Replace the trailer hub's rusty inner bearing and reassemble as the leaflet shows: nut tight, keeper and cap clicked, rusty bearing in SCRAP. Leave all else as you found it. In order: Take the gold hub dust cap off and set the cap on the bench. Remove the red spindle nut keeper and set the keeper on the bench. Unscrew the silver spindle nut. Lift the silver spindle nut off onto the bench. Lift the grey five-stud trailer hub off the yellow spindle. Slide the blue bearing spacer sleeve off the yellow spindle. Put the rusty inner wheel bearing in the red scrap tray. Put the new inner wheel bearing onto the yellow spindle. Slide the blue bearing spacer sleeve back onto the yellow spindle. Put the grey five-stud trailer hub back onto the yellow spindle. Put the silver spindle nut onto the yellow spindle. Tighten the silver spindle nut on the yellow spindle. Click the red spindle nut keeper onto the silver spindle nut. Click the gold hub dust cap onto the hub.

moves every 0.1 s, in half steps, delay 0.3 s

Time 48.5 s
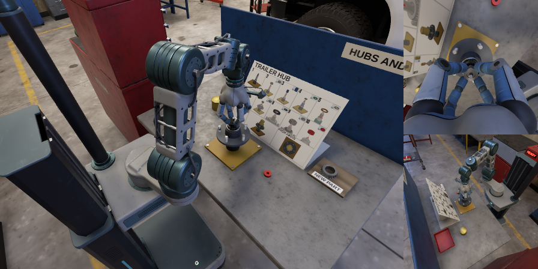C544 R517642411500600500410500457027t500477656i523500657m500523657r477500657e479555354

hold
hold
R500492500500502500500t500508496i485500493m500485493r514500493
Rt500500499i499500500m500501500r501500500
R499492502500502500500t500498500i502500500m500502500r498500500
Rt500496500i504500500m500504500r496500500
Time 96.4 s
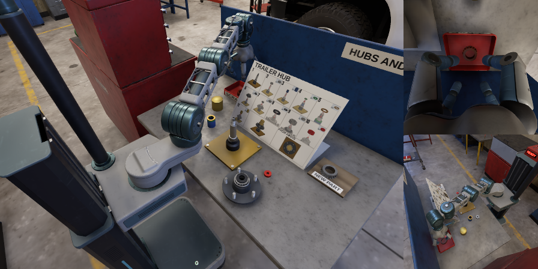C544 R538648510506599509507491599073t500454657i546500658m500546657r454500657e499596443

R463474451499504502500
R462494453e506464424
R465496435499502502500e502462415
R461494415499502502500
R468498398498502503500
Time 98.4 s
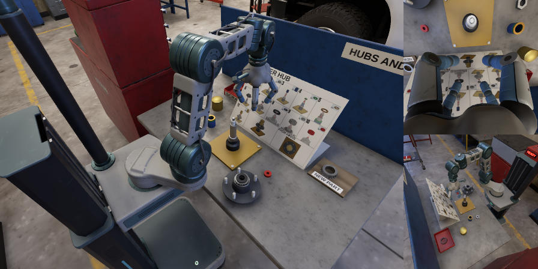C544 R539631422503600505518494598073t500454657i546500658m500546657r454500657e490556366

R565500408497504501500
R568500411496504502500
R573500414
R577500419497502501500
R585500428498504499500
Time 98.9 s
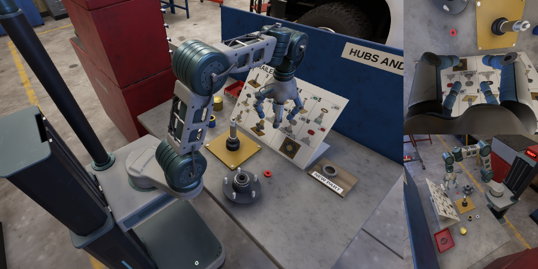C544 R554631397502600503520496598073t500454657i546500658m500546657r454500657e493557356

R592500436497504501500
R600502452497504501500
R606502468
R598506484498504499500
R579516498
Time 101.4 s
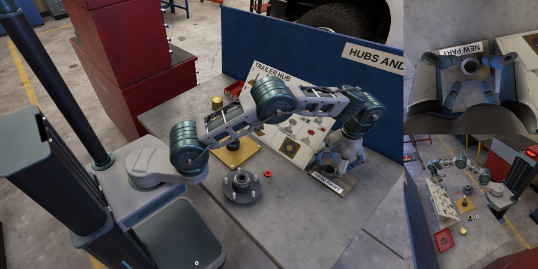C544 R605671372500600500529500596073t500454657i546500658m500546657r454500657e536587364

R497518501
hold
hold
hold
Rt500511500i488500500m500488500r512500500
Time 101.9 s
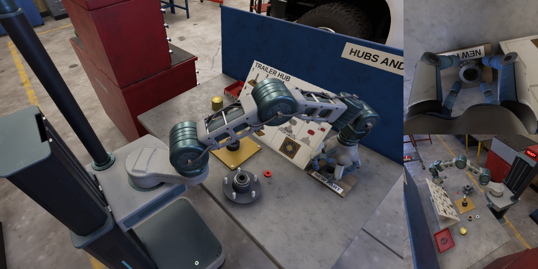C544 R604678372500600500529500596073t500454657i546500658m500546657r454500657e536589364

hold
Rt500512500i488500500m500488500r512500500
Rt500502500i498500500m500498500r502500500
Rt500504498i493500497m500493497r507500497
Rt500510496i484500494m500484494r516500494
Rt500515494i477500490m500477490r523500490
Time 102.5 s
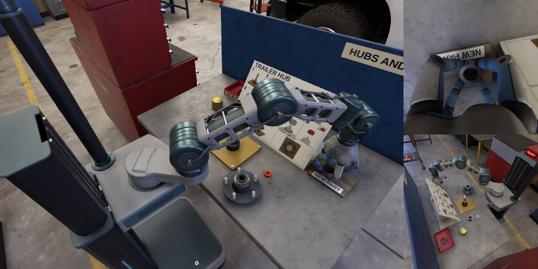C544 R604677372500600500529500596052t500465658i536500658m500536658r465500658e536589364

Ri478500491m500478491r522500491
Rt500513495
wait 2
R500476500
R500450500
R498420499
R498402499
R499388502
R495386504
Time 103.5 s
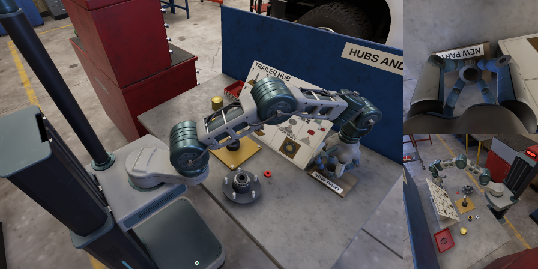C544 R604673372500600500529500596048t500466656i534500657m500533657r467500657e535587363

R482390509
R464398514
R440414524
R422434536e431438499
R408458544
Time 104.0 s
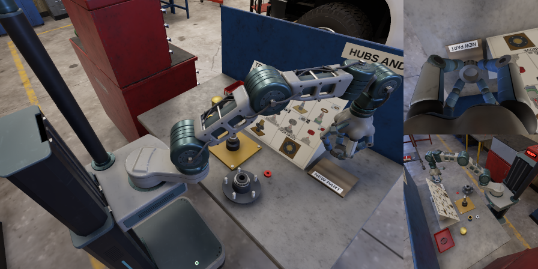C544 R602645372501600500529500596048t500466656i534500657m500533657r467500657e530579364

R400478544
R396492546
R395498547
R394500546
R395500547
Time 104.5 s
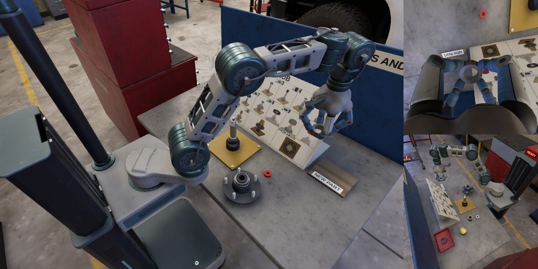C544 R582630381501600500529500596048t500466656i534500657m500533657r467500657e511563364

R395500547
R395500547
R395500547
R395500547
R397500548
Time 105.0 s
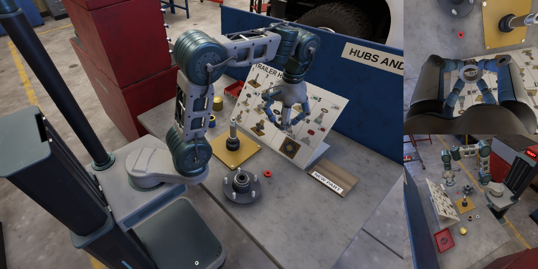C544 R555630394501600500529500596048t500466656i534500657m500533657r467500657e490554363

R400500548
R411500541
R430502532
R454514522
R472524513
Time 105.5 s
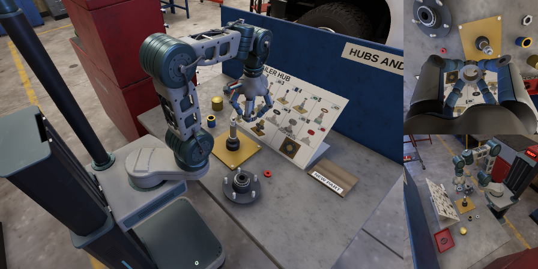C544 R528630406501600500529500596048t500466656i534500657m500533657r467500657e474553358

R488520507
hold
R500500500
hold
hold
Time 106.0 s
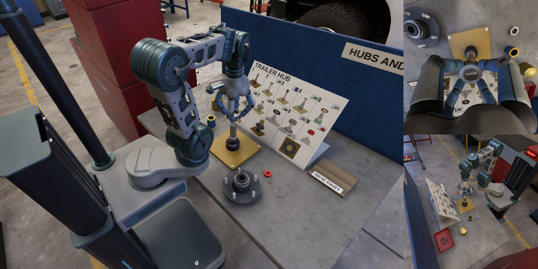C544 R517634411501600500529500596048t500466656i534500657m500533657r467500657e471554357

R500514500
R500532500
R500546500
R501552498
R501554498
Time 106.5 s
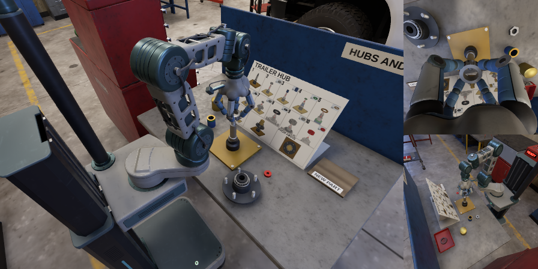C544 R517635411500600500529500596048t500466656i534500657m500533657r467500657e471554357

R500554500
R500552500
R500552500
R500548500
R498542499
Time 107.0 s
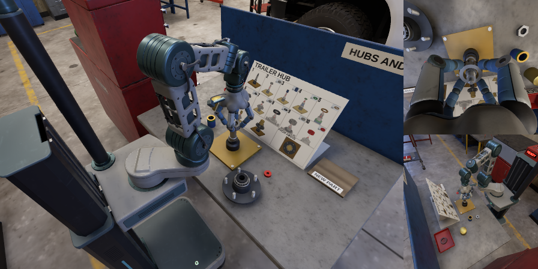C544 R517649411500600500529500596048t500466656i534500657m500533657r467500657e474553361

R498532499e522500510
R500526500e522502507
R500524500e516502508
R500522500e513502509
R500512500
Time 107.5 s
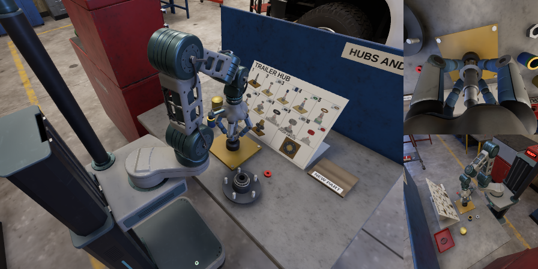C544 R517661411500600500529500596048t500466656i534500657m500533657r467500657e479553366

hold
hold
R500502500t500509497i484500494m500484494r516500494
Rt500503499i494500498m500494498r505500498
Rt500499500i501500500m500501500r499500500
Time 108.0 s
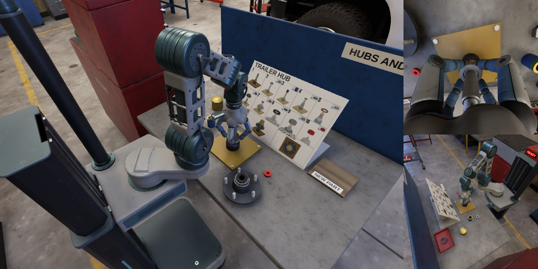C544 R517665411500600500529500596048t500467656i534500657m500533657r467500657e482553368

Rt500497500i503500500m500503500r497500500
Rt500495500i505500500m500505500r495500500
Rt500493500i507500500m500507500r493500500
Rt500495501
hold
R500498500
R500478500
R500452500
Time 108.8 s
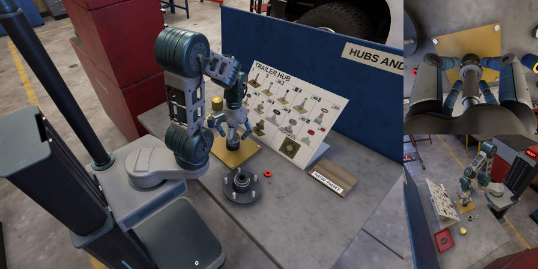C544 R517665411500600500529500596064t500459657i541500657m500541657r459500657e482553368

R500424500
R500406500
R500398500
R499400502
R496416507
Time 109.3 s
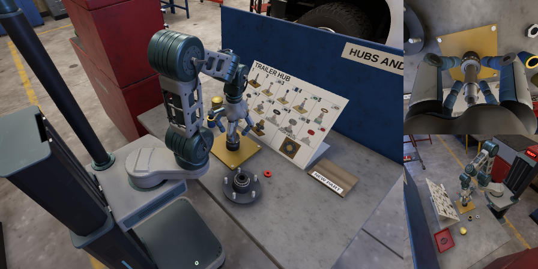C544 R517656411501600500529500596066t500458657i543500657m500542657r458500657e478553362

R493436514
R483462532
R471482553
R458496573
R450500587
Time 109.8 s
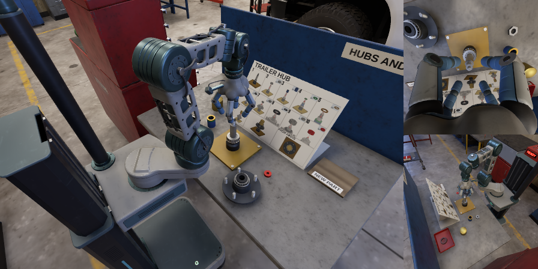C544 R516633412501600500529499596066t500458657i543500657m500542657r458500657e472554356

R447506592
R447514592
R450534587
R456554579
R466576561
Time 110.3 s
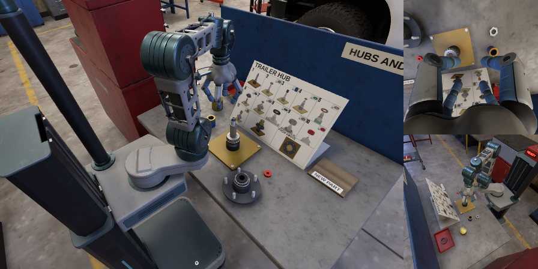C544 R505631431501600500529500596066t500458657i543500657m500542657r458500657e475553367

R476592542
R487600523
R494598508
R500580500
R501556498
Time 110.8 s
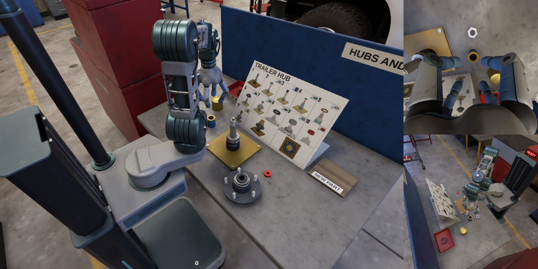C544 R495647450500600499529501596066t500458657i543500657m500542657r458500657e477553386

R502530497
hold
R501500498
hold
hold
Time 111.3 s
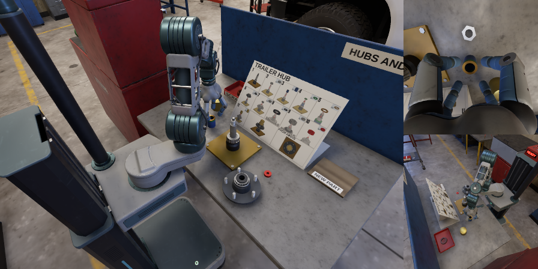C544 R494665451500600500529500596066t500458657i543500657m500542657r458500657e480555396

R501522498
R499544497
R499554497e514514529
R499546497
R501528496
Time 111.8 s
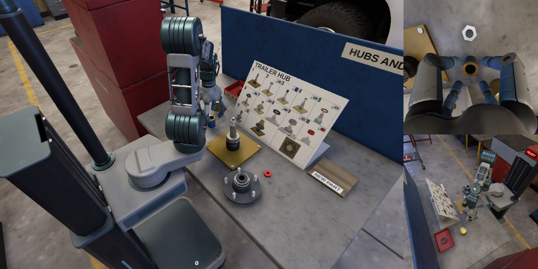C544 R494668450500600500529500596066t500458657i543500657m500542657r458500657e480555397

hold
hold
hold
Rt500512500i489500500m500489500r511500500
hold
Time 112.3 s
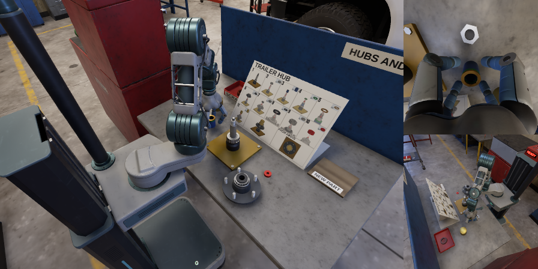C544 R494676450500600500529500596066t500458657i543500657m500542657r458500657e482558402

Rt500512500i489500500m500489500r511500500
Rt500511500i489500500m500489500r511500500
Rt500505500i489500500m500489500r511500500
Rt500500499i496500500m500501500r504500500
Rt500505498i496500498m500495498r503500498
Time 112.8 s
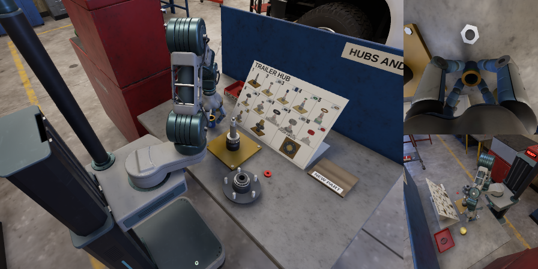C544 R494676450500600500529500596041t500471657i532500657m500531657r469500657e482558402

Rt500511496i488500494m500486494r512500494
Rt500516494i479500490m500478490r520500490
Rt500516493i478500489m500476489r522500489
Rm500477489r521500490
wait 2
R500478500
R500452500
R500422500
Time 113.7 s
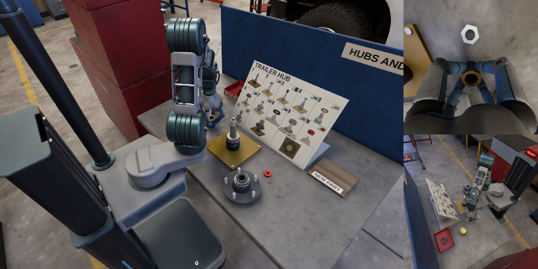C544 R494676450500600500529500596034t500475657i527500657m500528657r474500657e482558402

R500400500
R502388501
R502386497
R506388487
R514392476
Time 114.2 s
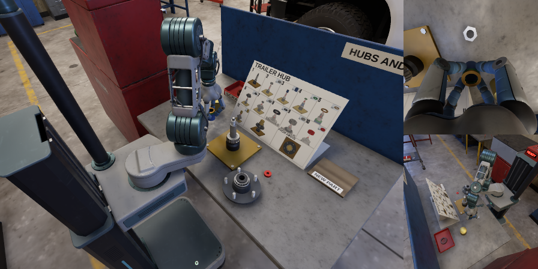C544 R494661450500600500529500596034t500475657i527500657m500528657r474500657e480555392

R526404455
R539422435
R549446417
R553468408
R555486405
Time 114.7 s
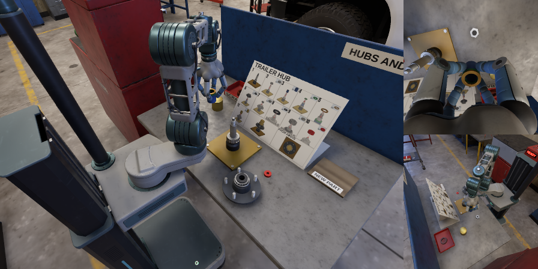C544 R497634445500600500529499596034t500475657i527500657m500528657r474500657e476553377

R555496405
R547500416
R538502434
R524514458
R514524476
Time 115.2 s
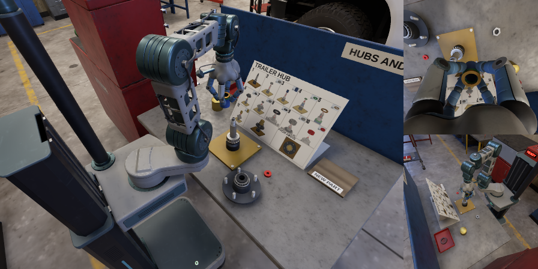C544 R511626421500600501529499596034t500475657i527500657m500528657r474500657e473554360

R507518490
hold
hold
hold
R500516500
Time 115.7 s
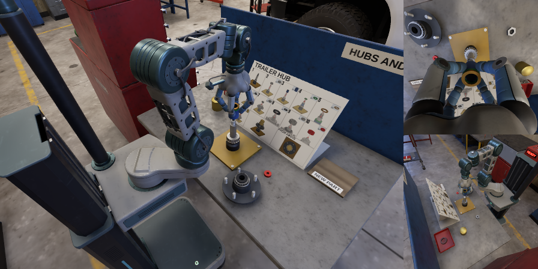C544 R517630410500600500529500596034t500475657i527500657m500528657r474500657e471554355

R498534499
R498548499
R500552500
R500554500
R500554500
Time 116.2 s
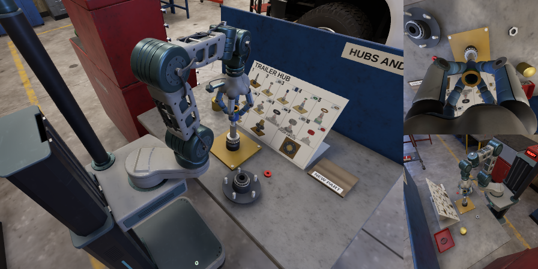C544 R517633411500600500529500596034t500475657i527500657m500528657r474500657e472554356

R498550499
R500544500
R500536500
R500528500
R500524500
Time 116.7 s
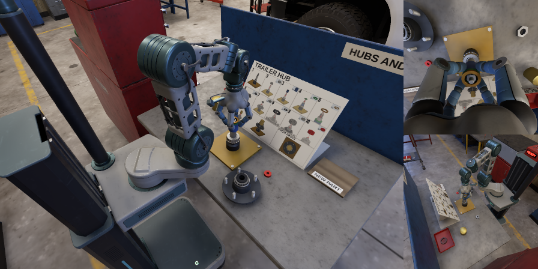C544 R517648411500600500529500596034t500475657i527500657m500528657r474500657e475553359

R498522499
R498514499
hold
Rt500514494m500477488
hold
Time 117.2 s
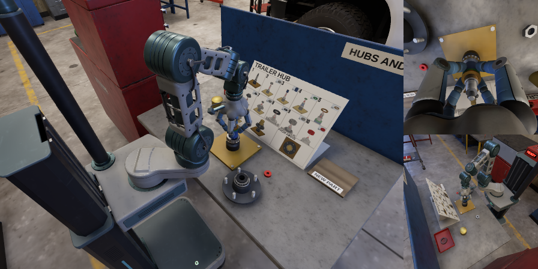C544 R517656410500600500529500596034t500475657i527500657m500528657r474500657e478553363

hold
R500502500t500507497i489500495m500488495r511500495
Rt500501500i501500500m500500501r501500500
Rt500498500i502500500m500502500r498500500
Rt500496500i504500500m500504500r496500500
Rt500488500i510500500m500510500r489500500
Rt500476500i522500500m500522500r477500500
Rt500469500i531500500m500531500r469500500
Rt500465500i536500500m500536500r464500500
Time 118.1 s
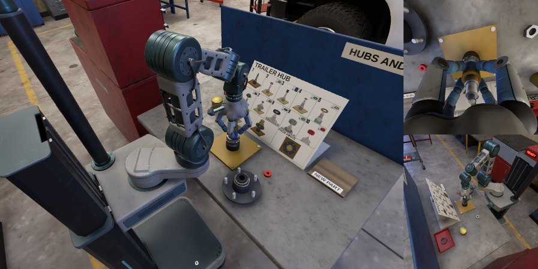C544 R517657410500600500529500596041t500471657i531500657m500532657r470500657e478553363

Rt500465500i538500500m500538500r462500500
Rt500472500i532500500m500531499r468500500
Rt500482499i520500499r480500499
hold
hold
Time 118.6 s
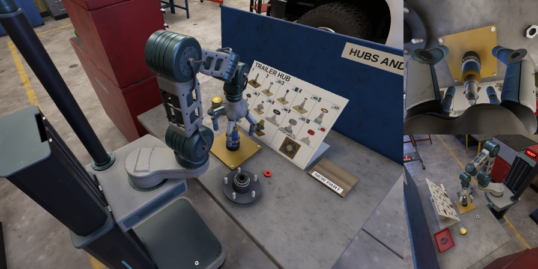C544 R517657410500600500529500596139t500421658i578500658m500578659r423500658e478553363

hold
R500486500
R500464500
R500436500
R500414500e482504466
R500408500
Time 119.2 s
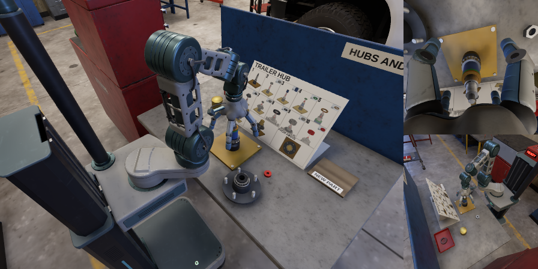C544 R517656410500600500529500596160t500408657i591500657m500592657r409500657e477553363

R502418494
R501440481
R503466461
R504484433
R505494411
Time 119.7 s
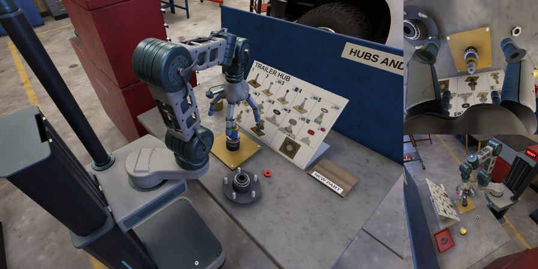C544 R517636410501600500529499596160t500408657i591500657m500592657r409500657e472554355

R505500397
R506500391
R506506391
R505516392
R505534400
